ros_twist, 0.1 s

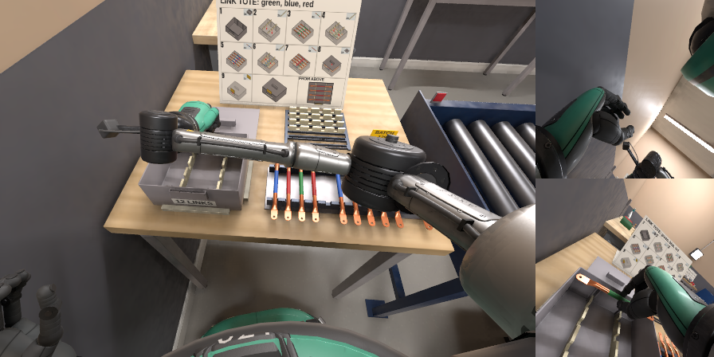R 543 70 97, 32 -8 -94, 91 -26 33, 0, tips 15 37 124, 16 57 125, 7 44 66, -10 41 58, -21 38 54. L 205 245 193, 65 -45 61, -16 -87 -46, 21, tips 15 -29 124, 21 -64 126, 4 -65 125, -12 -65 122, -28 -67 110. Base. Head -10 49. Camera 114 -13 481, 58 -11 -81, -17 -99 1

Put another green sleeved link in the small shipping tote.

right_twist: {linear: {x: 0.003, y: 0.004, z: -0.115}, angular: {x: 0.00, y: 0.00, z: 0.00}}
right_gripper: {position: 0.000}
right_thumb: {thumb_x: 0.000, thumb_y: 0.000, thumb_z: 0.000}
right_index: {index_x: 0.000, index_y: 0.000, index_z: 0.000}
right_middle: {middle_x: 0.000, middle_y: 0.000, middle_z: 0.000}
right_ring: {ring_x: 0.000, ring_y: 0.000, ring_z: 0.000}
right_little: {little_x: 0.000, little_y: 0.000, little_z: 0.000}
left_twist: {linear: {x: 0.000, y: 0.000, z: 0.000}, angular: {x: 0.00, y: 0.00, z: 0.00}}
left_gripper: {position: 0.021}
left_thumb: {thumb_x: 0.000, thumb_y: 0.000, thumb_z: 0.000}
left_index: {index_x: 0.000, index_y: 0.000, index_z: 0.000}
left_middle: {middle_x: 0.000, middle_y: 0.000, middle_z: 0.000}
left_ring: {ring_x: 0.000, ring_y: 0.000, ring_z: 0.000}
left_little: {little_x: 0.000, little_y: 0.000, little_z: 0.000}
cmd_vel: {linear: {x: 0.000, y: 0.000}, angular: {z: 0.00}}
head: {pan: 0.00, tilt: 0.00}
